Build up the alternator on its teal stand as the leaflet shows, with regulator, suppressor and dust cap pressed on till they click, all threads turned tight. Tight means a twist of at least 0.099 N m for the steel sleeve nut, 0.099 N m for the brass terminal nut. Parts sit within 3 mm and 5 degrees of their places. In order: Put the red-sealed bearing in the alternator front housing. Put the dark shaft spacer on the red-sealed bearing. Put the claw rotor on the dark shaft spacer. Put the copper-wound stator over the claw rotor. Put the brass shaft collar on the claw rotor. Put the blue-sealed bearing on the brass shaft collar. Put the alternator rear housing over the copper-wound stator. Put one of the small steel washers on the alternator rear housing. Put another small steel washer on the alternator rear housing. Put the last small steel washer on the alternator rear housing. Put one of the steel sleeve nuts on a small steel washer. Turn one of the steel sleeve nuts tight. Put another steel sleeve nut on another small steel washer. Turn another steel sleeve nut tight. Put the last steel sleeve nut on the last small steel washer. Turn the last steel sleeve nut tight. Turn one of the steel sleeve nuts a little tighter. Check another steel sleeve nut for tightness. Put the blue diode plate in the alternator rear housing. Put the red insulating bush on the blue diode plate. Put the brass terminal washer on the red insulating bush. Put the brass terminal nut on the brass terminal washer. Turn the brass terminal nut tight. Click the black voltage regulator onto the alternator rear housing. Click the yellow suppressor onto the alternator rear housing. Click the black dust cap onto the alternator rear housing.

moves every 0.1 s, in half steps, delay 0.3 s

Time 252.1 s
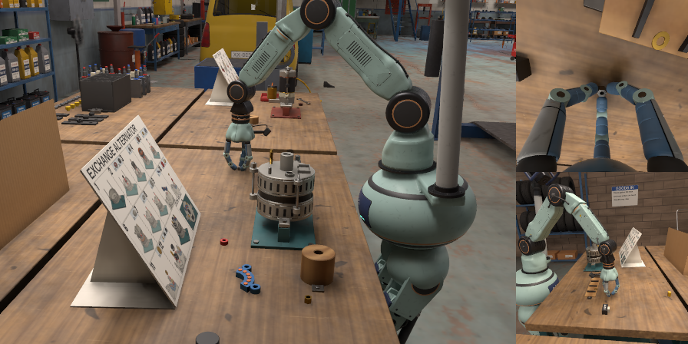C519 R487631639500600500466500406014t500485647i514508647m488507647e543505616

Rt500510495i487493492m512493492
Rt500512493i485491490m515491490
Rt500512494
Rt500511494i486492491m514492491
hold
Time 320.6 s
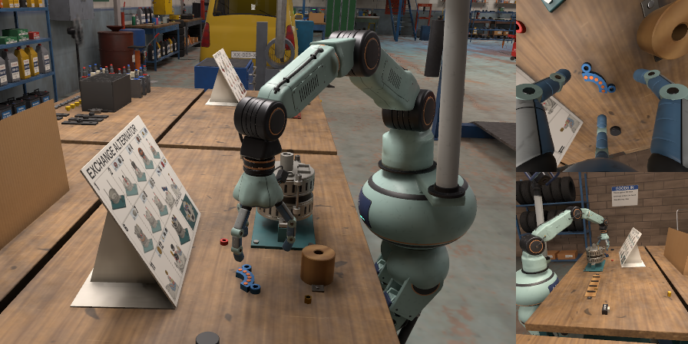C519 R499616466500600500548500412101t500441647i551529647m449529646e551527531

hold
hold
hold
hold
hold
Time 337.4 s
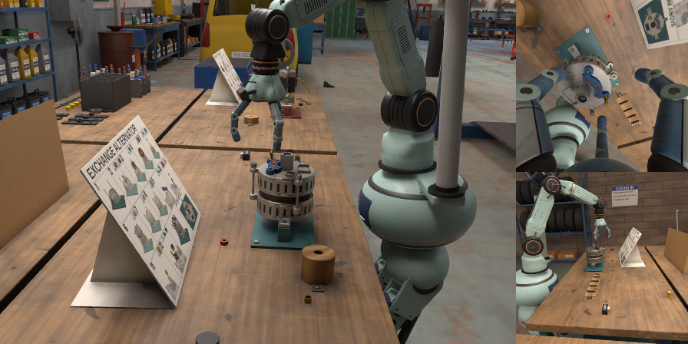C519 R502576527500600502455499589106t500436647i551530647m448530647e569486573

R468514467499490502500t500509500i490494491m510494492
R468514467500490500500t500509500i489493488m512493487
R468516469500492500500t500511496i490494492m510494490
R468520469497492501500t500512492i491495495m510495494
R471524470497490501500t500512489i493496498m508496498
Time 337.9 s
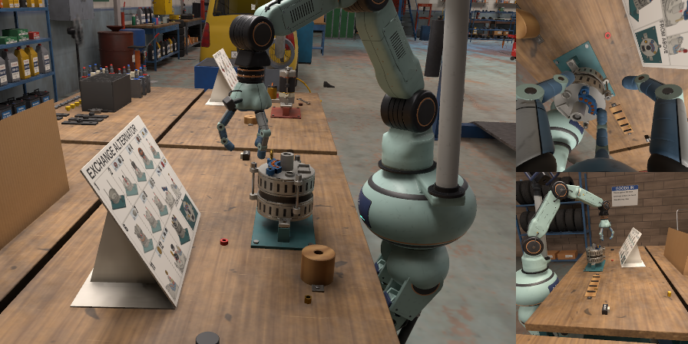C519 R493580518500600501448499585072t500449646i534520641m465520643e561492567

R474528474500488500500t500513490m505497499
R478534475500488500500i498499500
R479538478499490502500t500507497
R483542484499490502500t500505499
R489544489499490502500t500495503i497498499m503498499
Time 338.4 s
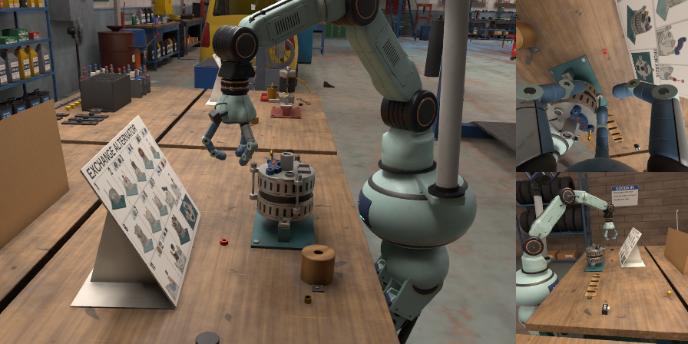C519 R485586510501600501440500580038t500468635i521512632m479513633e553501559

R494546493498490499500t500502499i489494494m511494494
R495546496498490499500t500503499i501500500m500500501
R496548498499490502500i503502502m497502502
R500548500499490502500
R502548501500492500500
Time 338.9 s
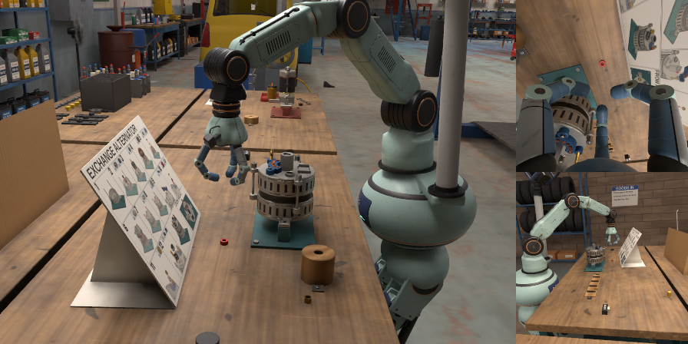C519 R482597506501600501433500574029t500472634i517510631m483510631e548508555

R500548500500492500500
R498548499500490500500i501500500
R500546500500492500500
R500544500499492502500
R500542500499492502500
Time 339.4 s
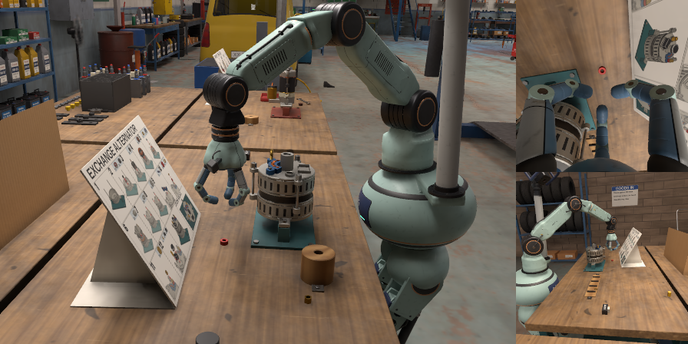C519 R481610506501600501427500568030t500477632i520512633m480512633e545512553

R500538500500492500500
R498530499500494500500
R500526500500496500500
R500522500500496500500
R500516500
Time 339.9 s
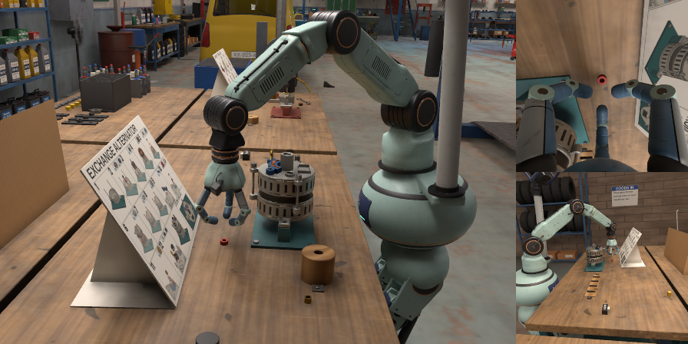C519 R481622506500600500422500562031t500477632i520511633m480512633e542517551

R500512500498498499500
R500508500
hold
R500500500
hold
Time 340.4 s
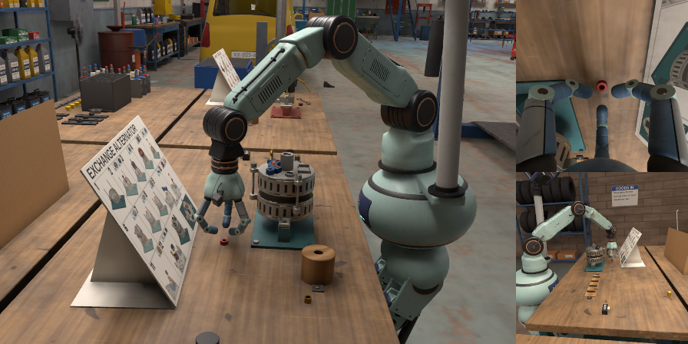C519 R481627505501600500420500559031t500477632i520511633m480512633e541519550

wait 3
R500516500
R501532498
R501534498501500503500
R499526497
R500516500
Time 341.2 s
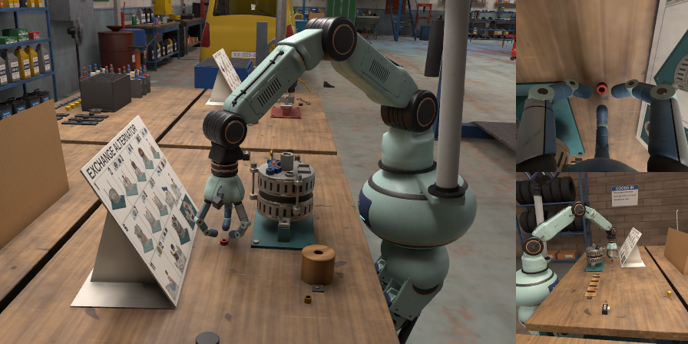C519 R482630505501600500419501559031t500477632i520511633m480512633e540520550

hold
hold
Rt500505501i495498500m504497500
hold
Rt500504500i495497500m505497500
Rt500504500i495497500m505497500
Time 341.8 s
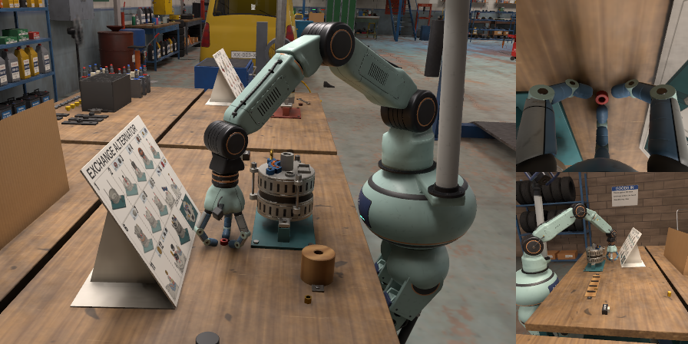C519 R481635505500600500419500559031t500477632i520511633m480512633e539523549

Rt500504500i495497500m505498500
Rt500504500i495497500m505497500
Rt500500499i498499498m502499498
Rt500503497i494496495m506496495
Rt500506495i490494492m510494492
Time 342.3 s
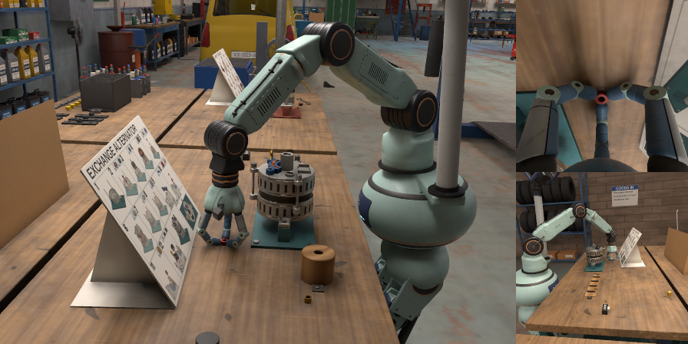C519 R481635505500600500419500559016t500484633i514508633m486508633e539523549

Rt500508495i490494492m510494492
hold
Ri491495494
hold
hold
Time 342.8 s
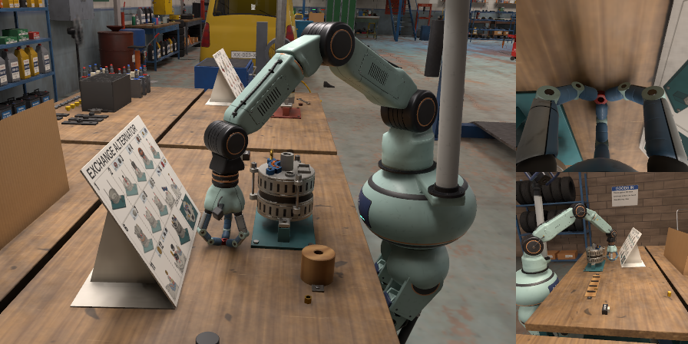C519 R481635505500600500419500559013t500484632i512507632m488507632e539523549

R500480500
R500456500
R502430501
R502414501
R500402500
R502396501
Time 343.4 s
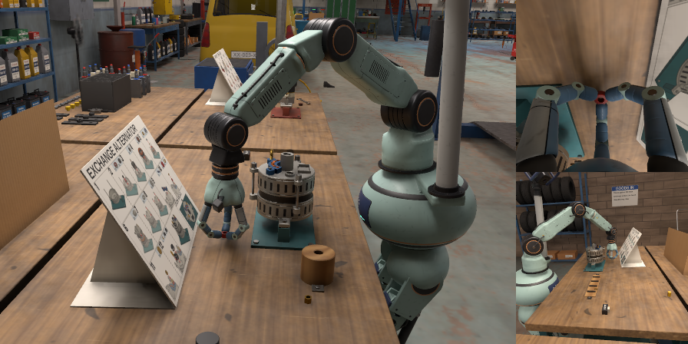C519 R481629505499600500419500559013t500484632i512507632m488507632e540520550

R508394508
R514402517501504498500
R519424526501524498500
R524446534501546498500
R528464540501562498500
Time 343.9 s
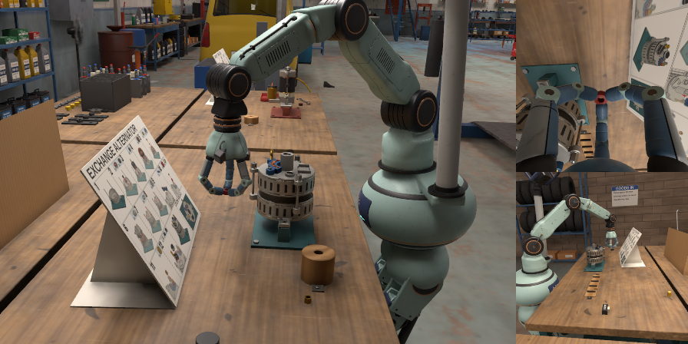C519 R482601506499600500420499559013t500484632i512507632m488507632e547508555

R533472545500568500500
R538478549500570500500
R542482555500570500500
R542484555501570498500
R540484554501568498500
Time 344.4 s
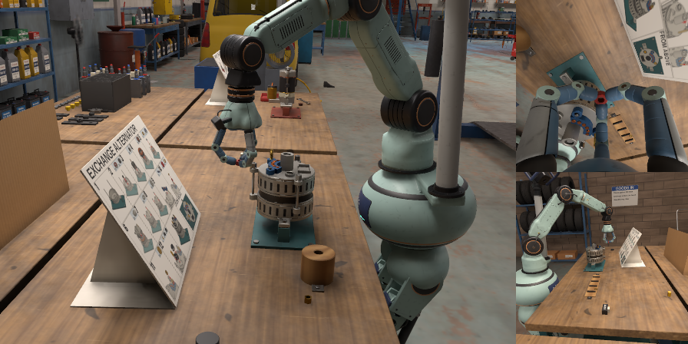C519 R490589517499600500457500590013t500484632i512507632m488507632e556497563

R542484555501570498500
R542486555501568498500
R539486551501564498500
R533488545501556498500
R525490533500542500500
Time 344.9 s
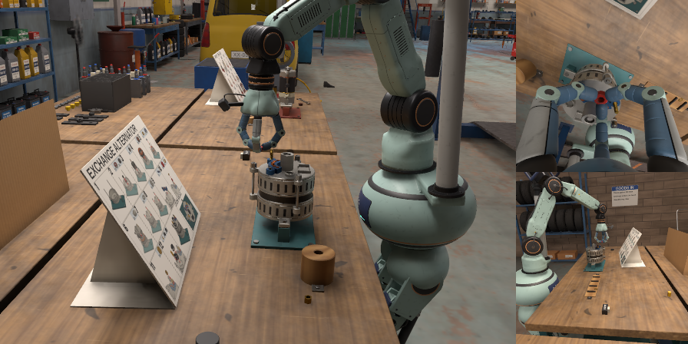C519 R501585531500600500521500598013t500484632i512507632m488507632e567487574

R517492522500530500500
R508496512501516498500
hold
hold
hold
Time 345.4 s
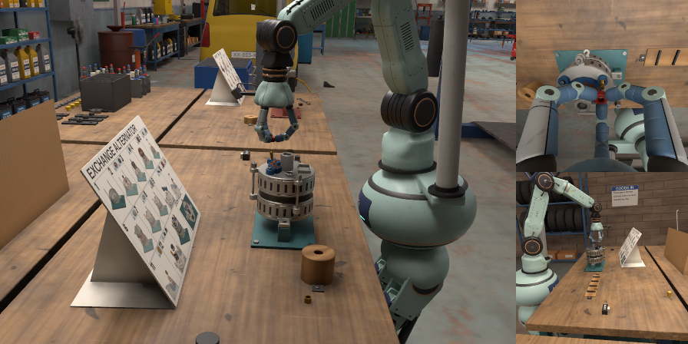C519 R508582541500600500559500581013t500484632i512507632m488507632e576482581

hold
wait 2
R500518500
R503534499
R501536498
R501526498
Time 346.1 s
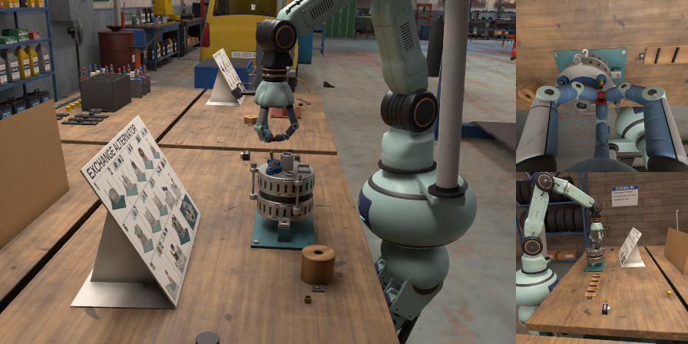C519 R508582541501600500559499581013t500484632i512507632m488507632e576482581

R500514500
hold
Rm509493493
hold
R500502500
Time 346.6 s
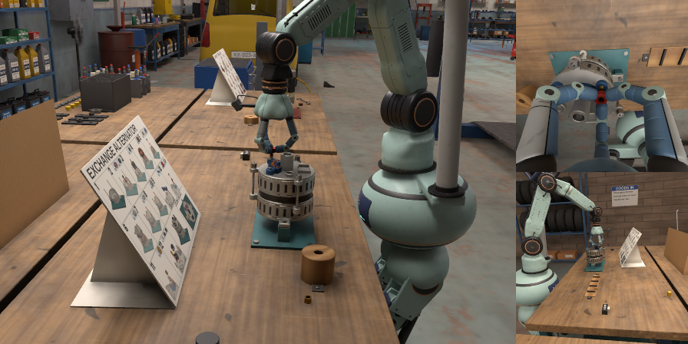C519 R509589541501600500559499581013t500484632i512507632m488507632e574483580

R500512500
R500522500
R500522500
R500520500t500505497i494496496m507495495
Rt500502499i498499499m503498499
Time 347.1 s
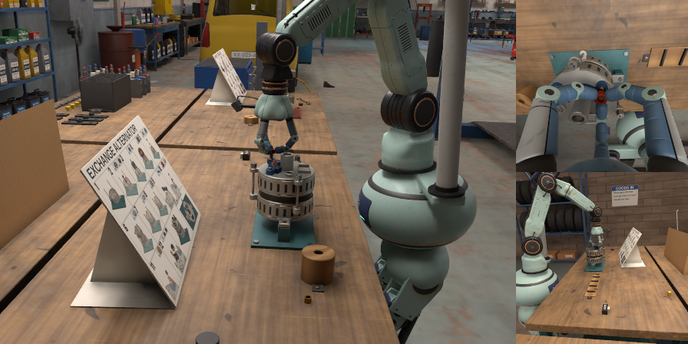C519 R509590541501600500559499581013t500484632i512507632m487506632e573483579

Rt500499500i501501500m499501500
Rt500497500i503502500m497502500
R500504500502500501500t500495500i504502500m495503500
Rt500493500i507504500m493504500
Rt500496500i505503500m493505501
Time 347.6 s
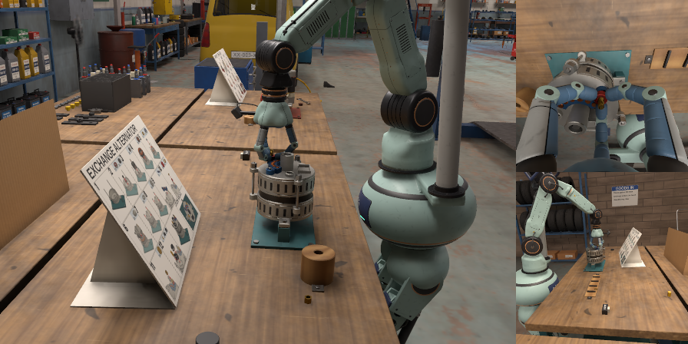C519 R509594541501600500559499581015t500483632i513507632m487507632e572484579

Rt500499500m493505502
hold
Ri500500501m496503503
hold
hold
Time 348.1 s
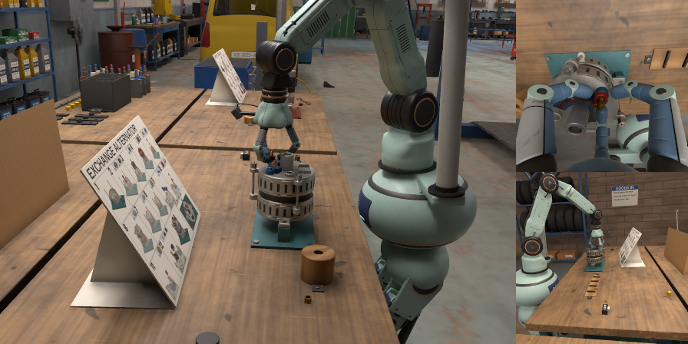C519 R509594541500600501559499581029t500477632i519511632m481511631e572484578

R502480501m498502503
R502458501
R500434500m501499500
R498424504t500503501i498499500m505497499
R500442520t500503499i495497497m506496496
R500474541500498500500t500502500i498499500m504498499
